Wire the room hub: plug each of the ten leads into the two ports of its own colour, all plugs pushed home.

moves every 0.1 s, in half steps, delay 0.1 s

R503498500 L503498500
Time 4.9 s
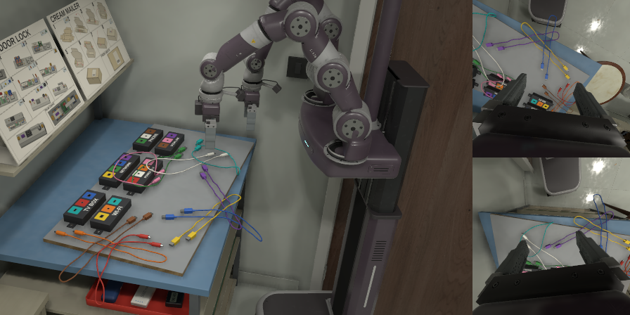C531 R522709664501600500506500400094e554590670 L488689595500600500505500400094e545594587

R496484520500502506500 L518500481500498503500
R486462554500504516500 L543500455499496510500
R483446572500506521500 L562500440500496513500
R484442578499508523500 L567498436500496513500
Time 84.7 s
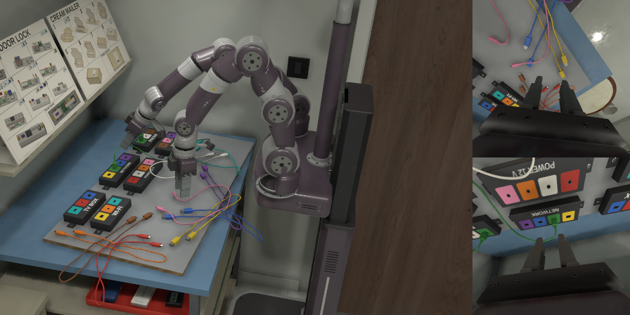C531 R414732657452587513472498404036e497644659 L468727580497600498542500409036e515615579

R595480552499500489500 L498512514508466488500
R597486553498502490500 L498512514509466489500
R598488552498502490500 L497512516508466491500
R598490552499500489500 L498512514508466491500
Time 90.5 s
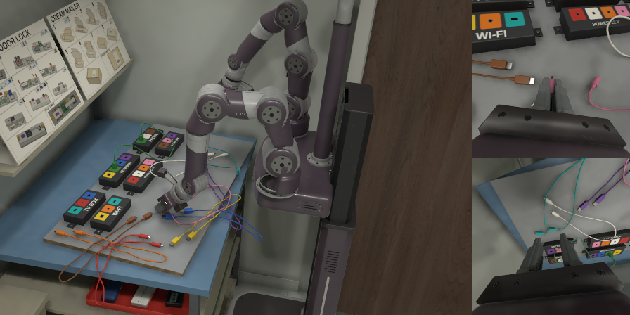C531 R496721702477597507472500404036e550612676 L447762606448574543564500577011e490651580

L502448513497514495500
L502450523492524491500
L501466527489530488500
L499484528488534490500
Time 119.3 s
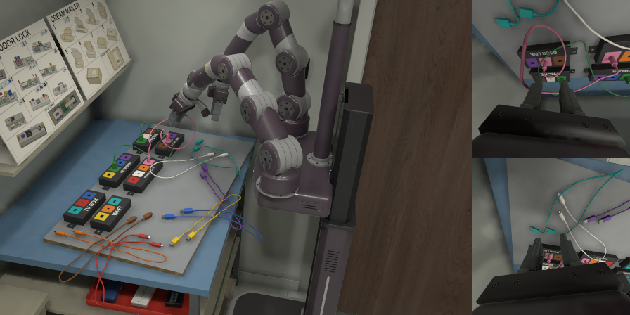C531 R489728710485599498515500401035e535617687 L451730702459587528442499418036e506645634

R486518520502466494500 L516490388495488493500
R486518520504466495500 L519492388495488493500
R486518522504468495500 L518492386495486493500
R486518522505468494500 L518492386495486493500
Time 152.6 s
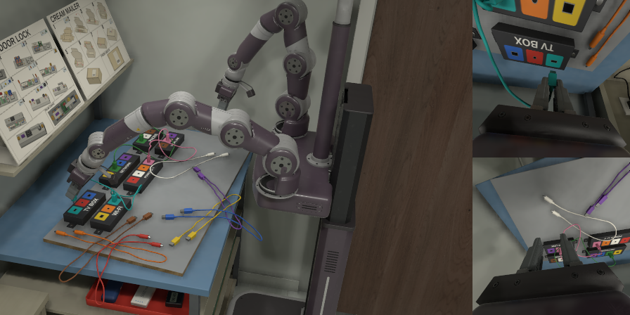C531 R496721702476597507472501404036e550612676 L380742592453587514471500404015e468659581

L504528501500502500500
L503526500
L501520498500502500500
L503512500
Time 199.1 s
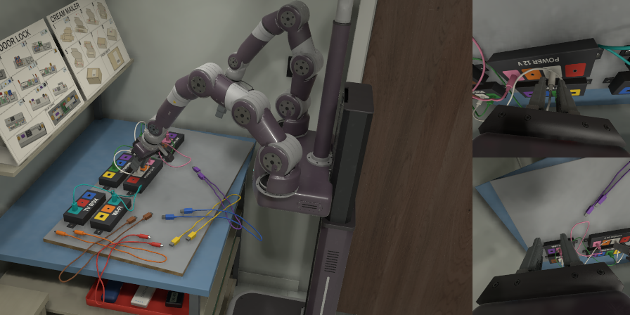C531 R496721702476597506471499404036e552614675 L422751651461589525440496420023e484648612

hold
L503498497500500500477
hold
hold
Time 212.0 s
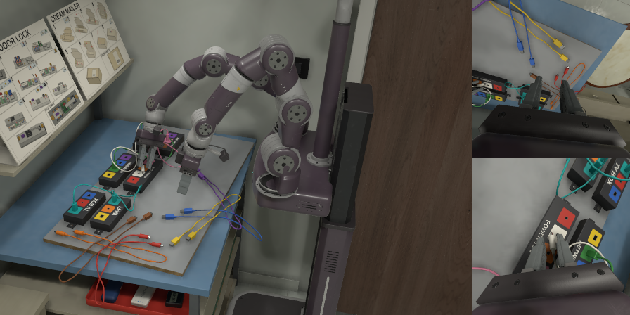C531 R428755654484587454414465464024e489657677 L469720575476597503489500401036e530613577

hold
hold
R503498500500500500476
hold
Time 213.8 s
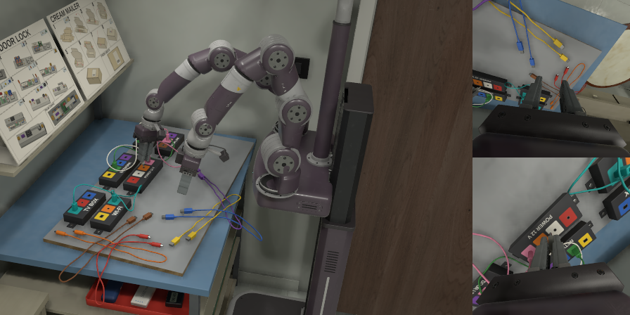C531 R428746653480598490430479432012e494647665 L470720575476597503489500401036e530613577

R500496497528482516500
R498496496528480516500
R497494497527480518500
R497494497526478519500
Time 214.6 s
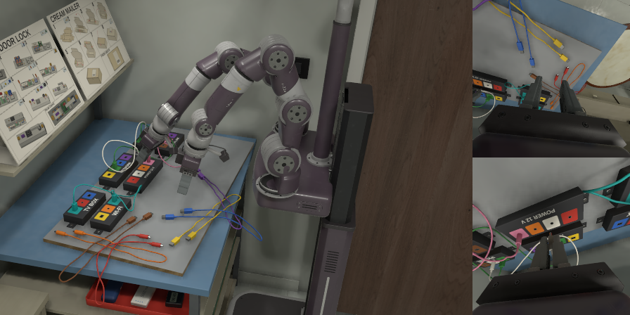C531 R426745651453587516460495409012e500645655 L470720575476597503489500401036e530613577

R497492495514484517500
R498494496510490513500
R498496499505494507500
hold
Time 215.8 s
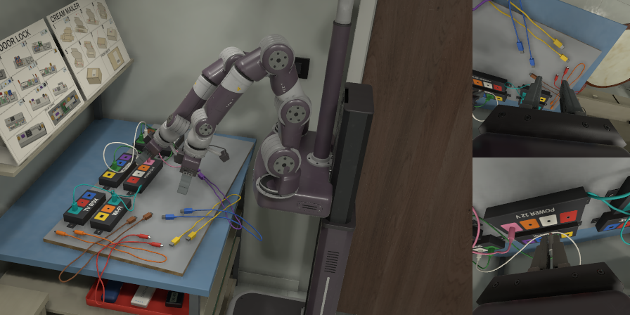C531 R426747649440578519471500404011e505649653 L470720575476597503489500401036e530613577

R506530500505498507500
R506522500
R503512500
R502508501
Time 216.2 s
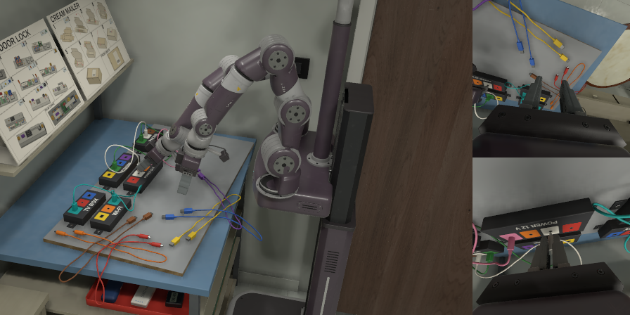C531 R426753649437575520471502404011e505655652 L470720575476597503489500401036e530613577

R502506501
R502504501
R500506503
hold
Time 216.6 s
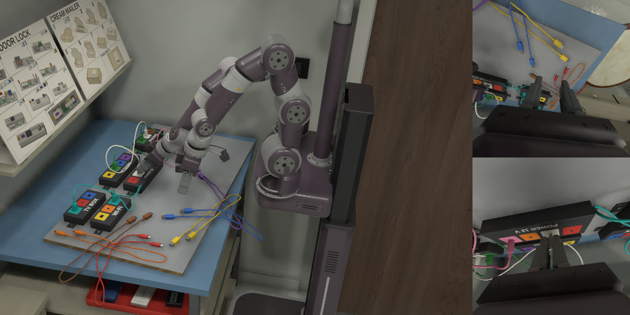C531 R426754649437575520471502404011e504657652 L470720575476597503489500401036e530613577

hold
hold
R502508501
R503514503
R506524502498500496500
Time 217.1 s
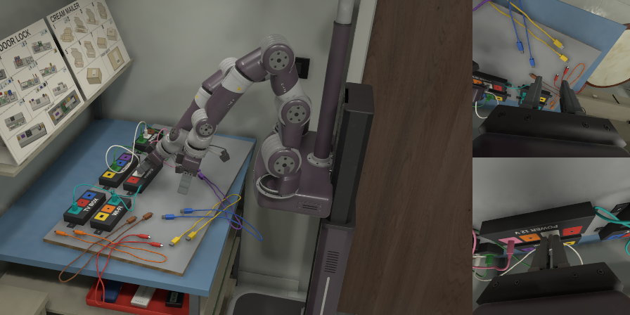C531 R426755649436574520471502404011e504657651 L470720575476597503489500401036e530613577

R510532503
R512532505498500493500
R515534504498500490500
R515532504
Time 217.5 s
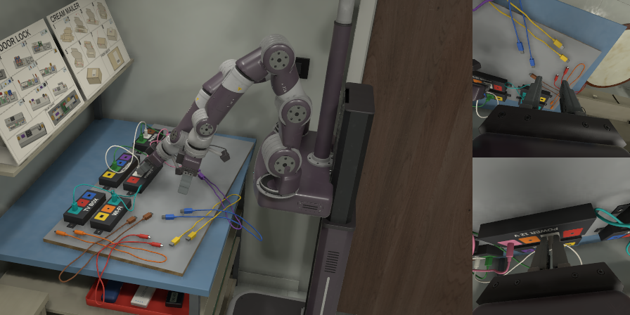C531 R426756649436574520471501404011e504659652 L470720575476597503489500401036e530613577

R513528503
R510518503499500492500
R507510504500500494500
R506508502
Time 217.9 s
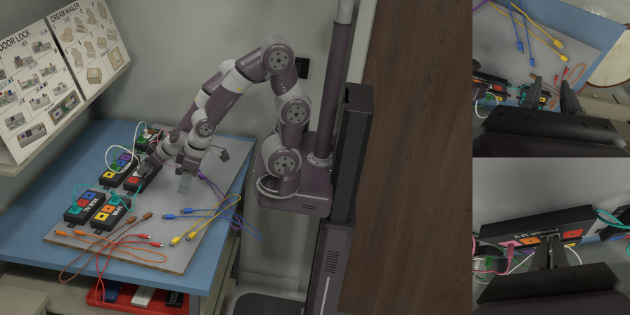C531 R426756649436574520471501404011e504659652 L470721575476597503489500401036e530613577

hold
hold
R504502501498500499510 L503508505499510489500
R504496501500500500500 L505516512495520478500
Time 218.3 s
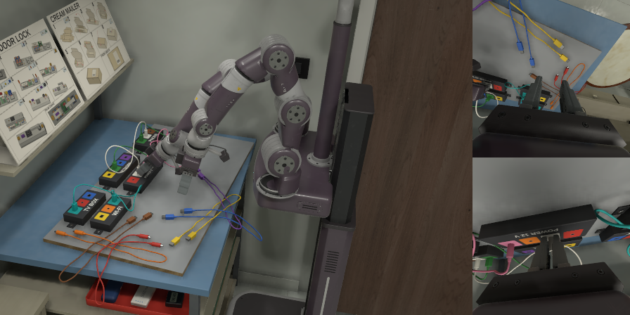C531 R426756649437575520471501404011e504659651 L470721575477597503488500401036e530613577

R510486498 L505520515494524474500
R521472494 L507520514494524474500
R535448490 L508518515492524475500
R546424489498500499500 L510516513491524477500
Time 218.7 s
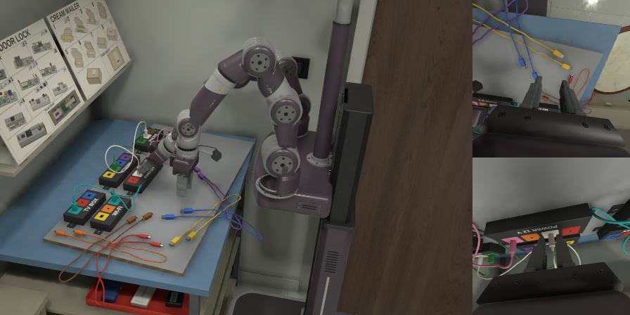C531 R429752648437575520471501404021e506656651 L470725578498600501470500405036e519615578

R549416495498500493500 L508518512489524475500
R544424504496500486515 L505518512489524475500
R541452514492500475500 L504518511488524477500
R540476524490500468500 L504518511487524478500
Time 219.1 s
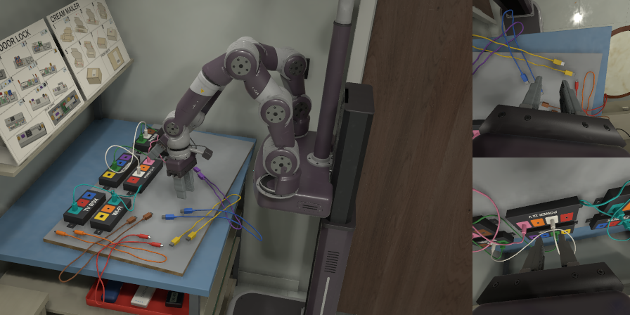C531 R439735647442579518472501404036e516639653 L471729580516598491453500412036e508619581

R549488539489500467500 L502516510487524478500
R561490552490500468500 L504516508486524480500
R570486562494500476500 L506514508486526483500
R576484568495500485500 L505512507486530486500
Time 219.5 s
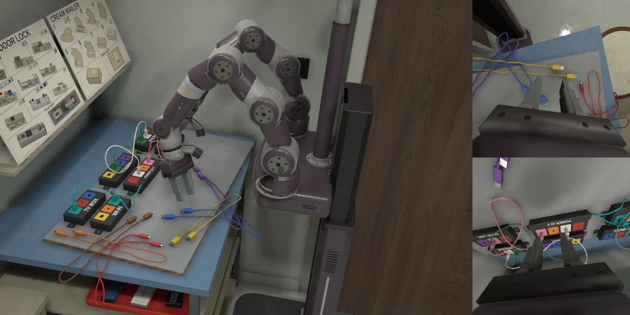C531 R449732656462592511472500404036e516627659 L472734582529593476437500423036e498625586

R577482570496500489500 L502510507488532490500
R574482571499500492500 L500510506491534492500
R574482571499500492500 L497510503494534495500
R574482571499502492500 L496508502495534496500
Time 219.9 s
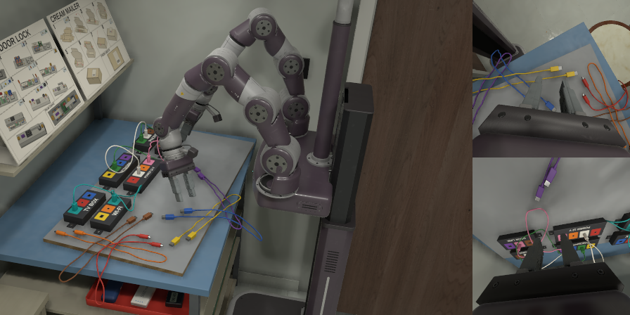C531 R465728672468594509472499404036e526620668 L471736583528588461419500441036e494630592

R574482571498502493500 L497506503496536499500
R574482571500500494500 L499506502496536499500
R573480572501500493500 L497506503496536499500
R573480572499500492500 L497506503496536499500
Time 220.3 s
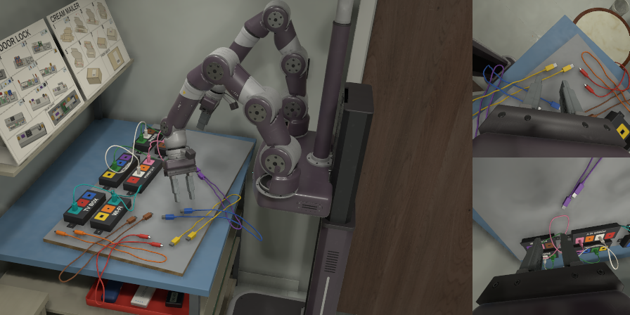C531 R481724687472596507472499404036e538614674 L470738584518586452406500465036e494631597

R574480571498500493500 L497506503496536499500
R571484565500500494500 L495506503496536499500
R544490540 L495506503496536502500
R518496516 L497506503496536502500
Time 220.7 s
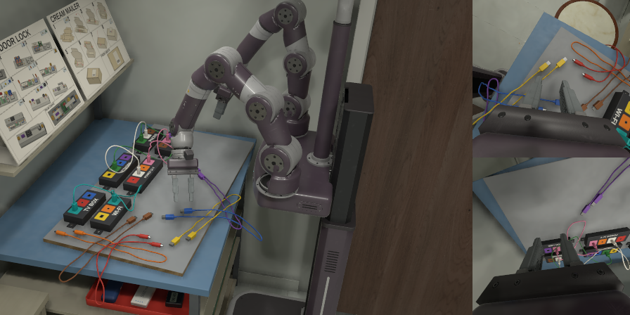C531 R495720701475597505472498404036e549612676 L469740585505584446400500492036e496631600

R505498504503500497500 L496506505497534500500
L495508503494534500500
L495508503494536500500
L496506505496536502500
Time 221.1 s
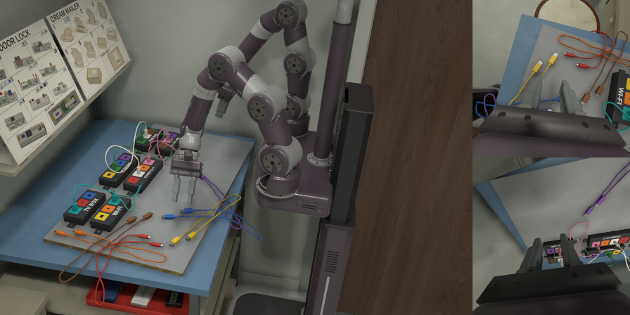C531 R496720702477597506472500404036e550612676 L468741586489582443402500519036e498632604

L495504506497536503500
L496506505496536502500
L496506505496536502500
L495506506497534503500e508502506
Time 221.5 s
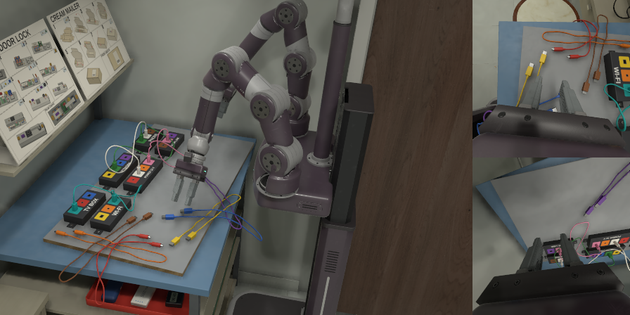C531 R496720702477597506472500404036e550612676 L466743587473579446411500546036e501632605

L495506506497534503500e505502507
L495506506496536505500
L495506509496536505500
L495506509497536503500
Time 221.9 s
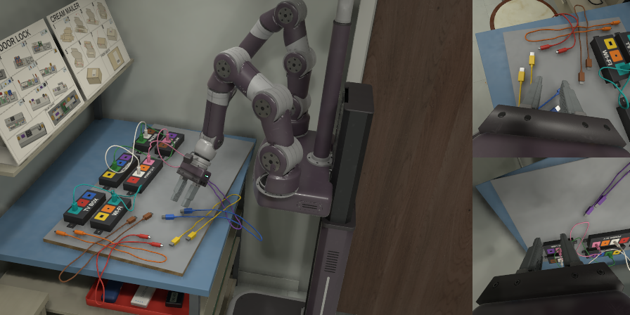C531 R496720702477597506472500404036e549611677 L465745589457577453427500568036e503633607

L495506509497536503500
L496506507496536505500
L498506509498536506500
L497506510499536504500
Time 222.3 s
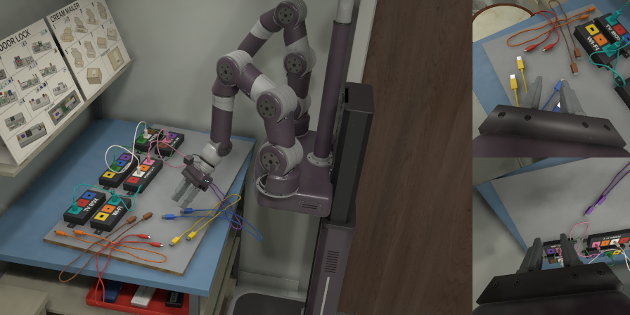C531 R496720702477597506472500404036e549611677 L464746591443574465448500585036e504635606

L497506510499536504500
L497506510499536504500
L497512510499536504500
Re499500502 L498518512499534504500e499524476
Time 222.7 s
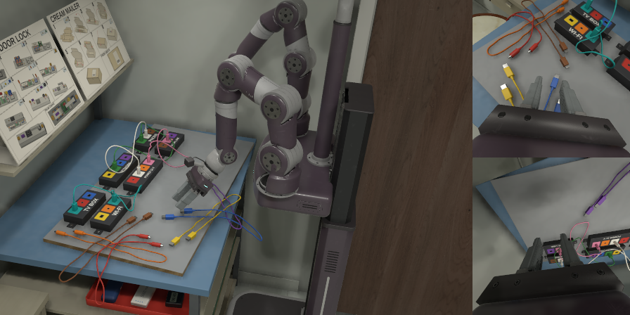C531 R496720702477597506472500404036e549611677 L463748594433572481473500596036e505637603

Re497500503 L501528508500526503500e501534480
Re503502500 L502534504502516501500e495538488
Re504502498 L502524501502508501500e498526493
L500508500e502510494
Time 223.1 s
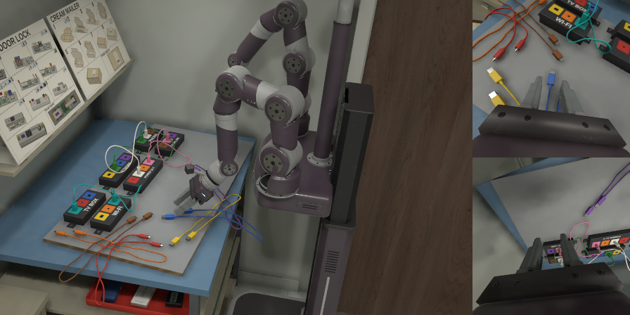C531 R496720702477597506472500404036e549611677 L462755595430571493490500599036e504644599

Re500498500 Le505502497
hold
hold
hold
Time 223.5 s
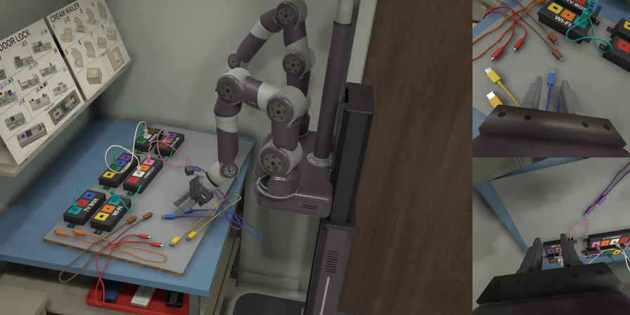C531 R496720702477597506472500404036e550612676 L462755595429570493490500600036e505646598

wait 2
L487508500498500499489e495508493
Re500500500 L473518498e492518488
Re494496500 L473526498e492526488
Re495496503 L480528499501500498500e494528492
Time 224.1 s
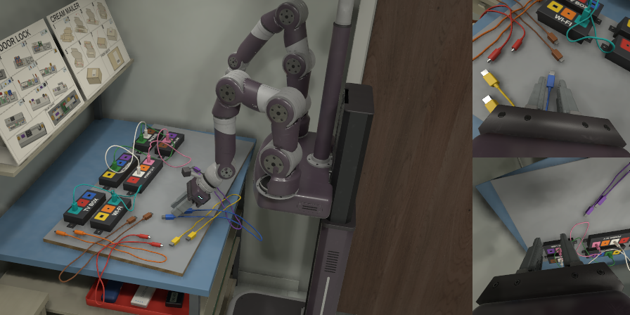C531 R496720702477597506472500404036e550612676 L459757595430571493490500600025e504648597

L491522498e497522495
Re504502498 L500510500e504512495
hold
hold
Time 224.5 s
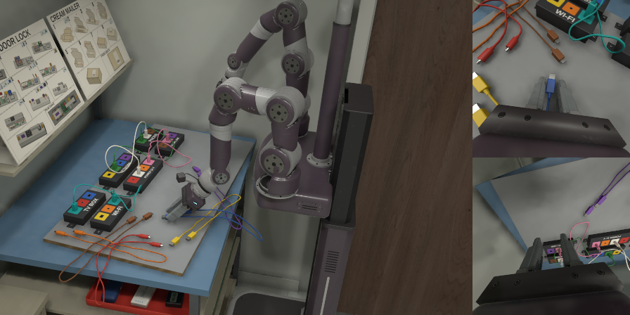C531 R496720702477597506472500404036e550612676 L456762595430571493490500600025e504652596

hold
L501502498498500499475
hold
L501502498500500500500
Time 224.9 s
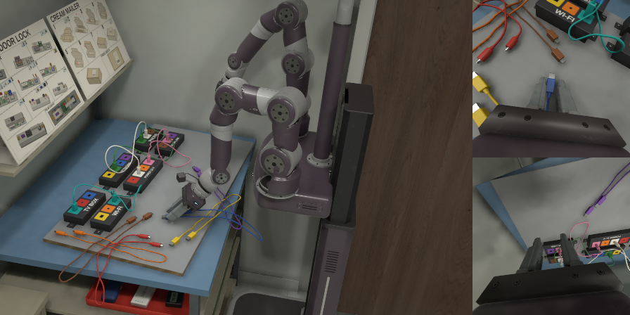C531 R496720702477597506472500404036e550612676 L456762595430571493490500600015e504652596

hold
hold
hold
L501480498498500499505
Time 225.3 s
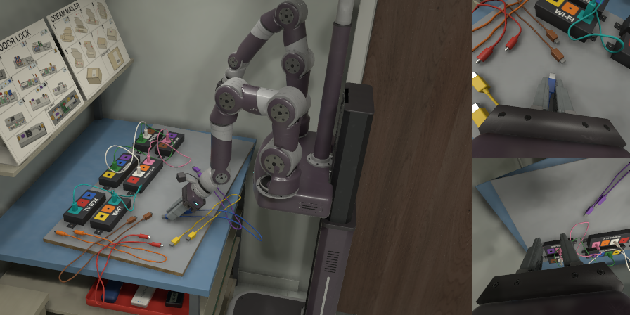C531 R496720702477597506472500404036e550612676 L456762596430571493490500600014e504652596

L500456497
L500434497501492496500
L501426496502482488500
L501444496503474484500
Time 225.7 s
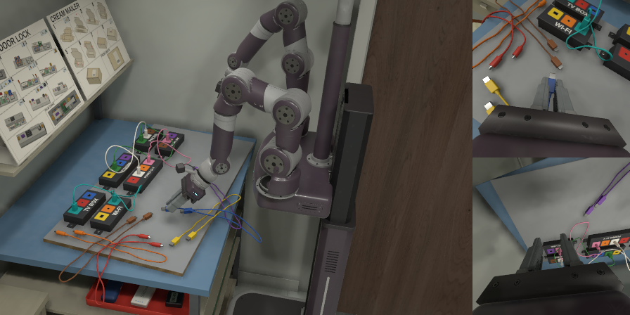C531 R496720702477597506472500404036e550612676 L456751595433573491486500599015e508644594

L503472497504470483500
L501490498506468481500
L500496500506468481500
L503498500507470482500
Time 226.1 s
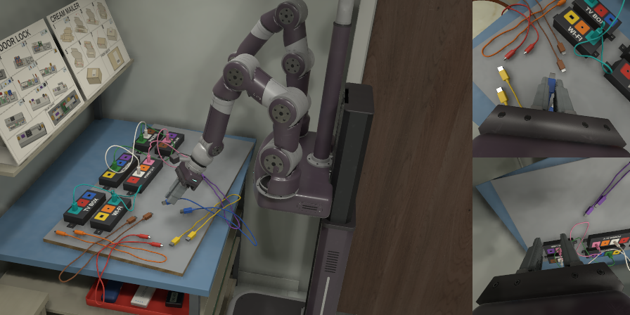C531 R496720702477597506472500404036e550612676 L457746594447582480464500593015e509634595

L504498498509470484500
L504498498510468482500
L503496500511468483500
L503496500511468483500
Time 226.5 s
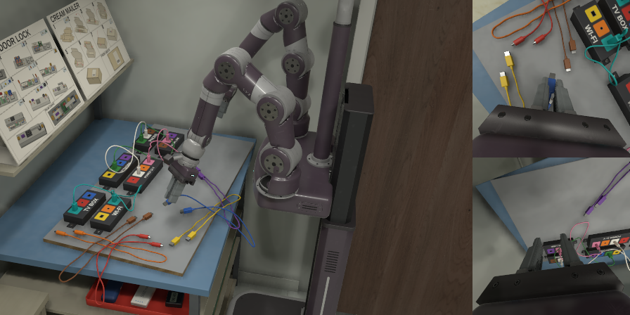C531 R496720702477597506472500404036e550612676 L457745594464590475443500582015e503630597

L503498500513468485500
L503498500513468488500
L504496501513470488500
L503496503516470487500
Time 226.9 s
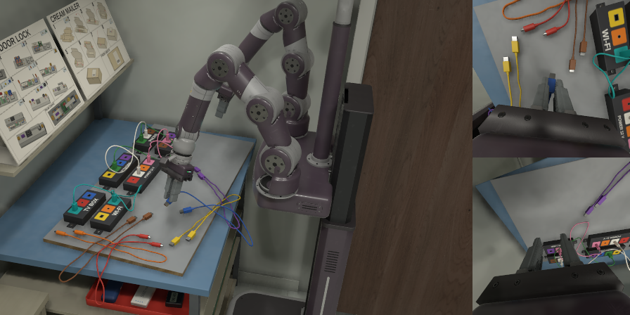C531 R496720702477597506472500404036e550612676 L458745595480595477425500566015e498628596

L503496503516468487500
L503496503518468489500
L503496503518470491500
L502494504518470491500
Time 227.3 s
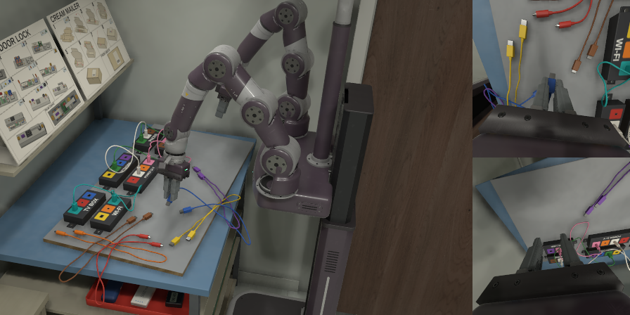C531 R496720702477597506472500404036e550612676 L458745595493599487412500547015e495628593

L500494506518468491500
L500494506518468494500
L502494504520468496500
L499494504520470496500
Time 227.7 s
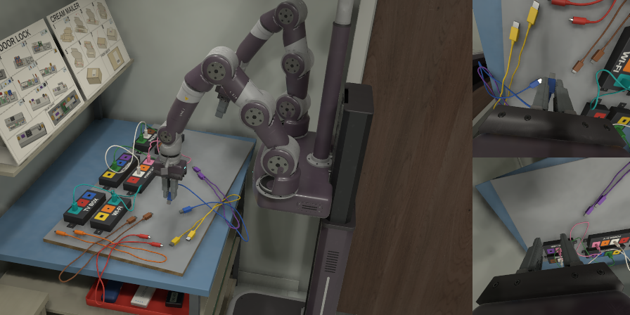C531 R496720702477597506472500404036e550612676 L457744597500600500403500525015e494627589

L499494504520470496500
L499494504520468498500
L498494506520468501500
L496494505520470501500
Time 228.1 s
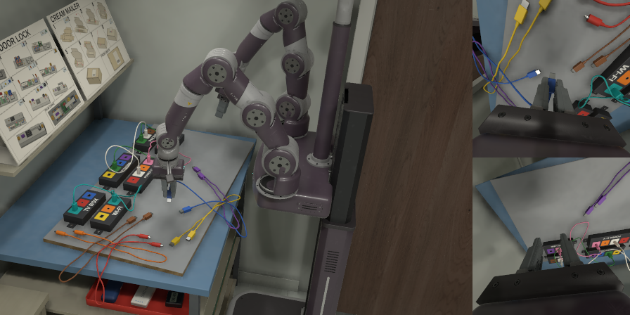C531 R496720702477597506472500404036e550612676 L457743598500599515400500501015e493627585

L496492505520470501500
L496492505519470503500
L496494505520468504500
L495492503519468506500
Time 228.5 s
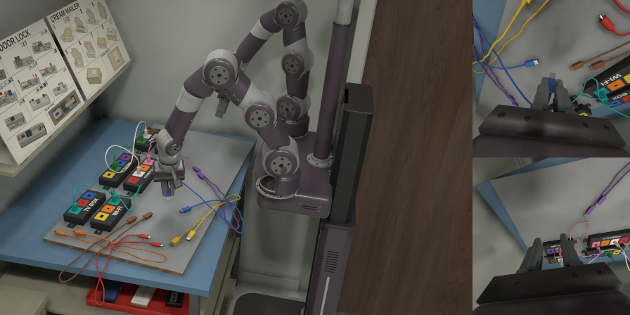C531 R496720702477597506472500404036e550612676 L455741599493596529403500478015e494627581

L495492503518470507500
L495492503519470508500
L492492504519468508500
L486492504518468510500
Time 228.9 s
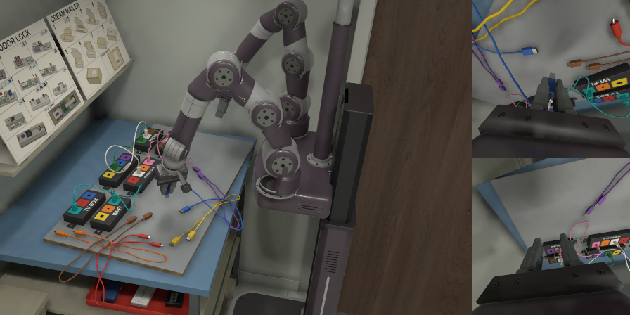C531 R496720702477597506472500404036e550612676 L454740600480590539411500455015e496627578

L478490505515468510500e504502495
L462488507515468510500
L443488512512468510500
L422486515509466511500
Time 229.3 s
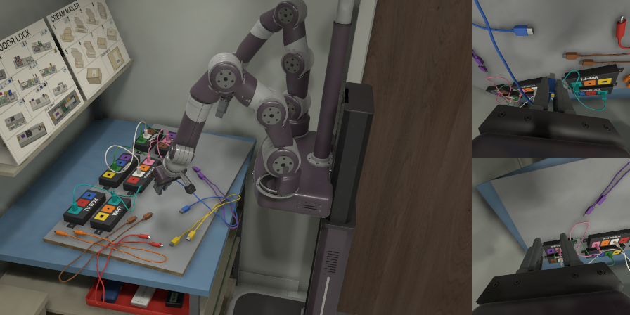C531 R496720702477597506472500404036e549611677 L447738601464583542424500435015e497627577

L408482519508468509500
L398482521506470508500
L394482520506472508500
L392482521505472510500
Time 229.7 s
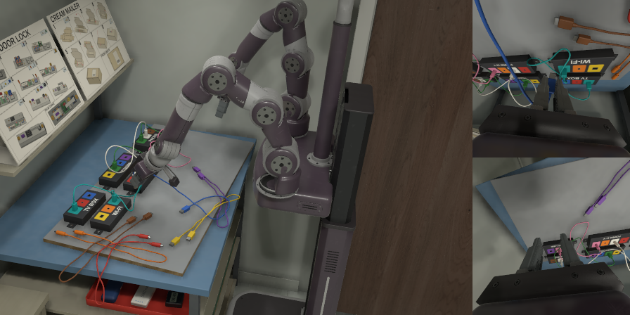C531 R496720702477597506472500404036e549611677 L426736605450578537441500419015e493631581

L394482520504472508500
L395484518504472508500
L397494520504472508500
L406518518502476507500
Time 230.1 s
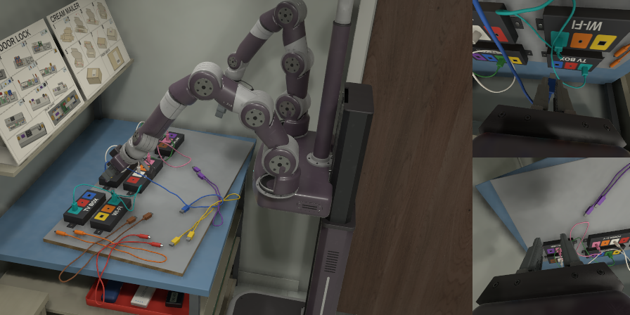C531 R496720702477597506472500404036e549611677 L402733610439575527459500409015e485638586

L422540515502480507500
L454546508500488506500
L486540501
L498522499
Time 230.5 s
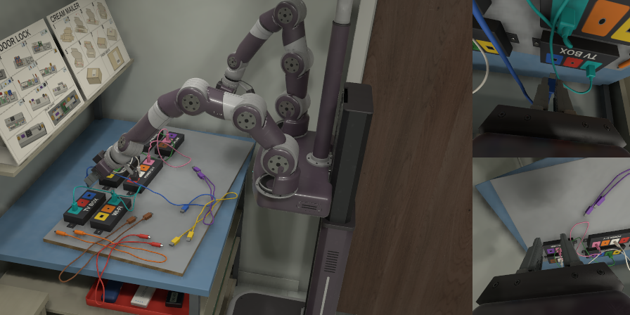C531 R495720702477597506472500404036e550611676 L389742612434572520470500405015e477652590

L501506498
L503500500
hold
hold
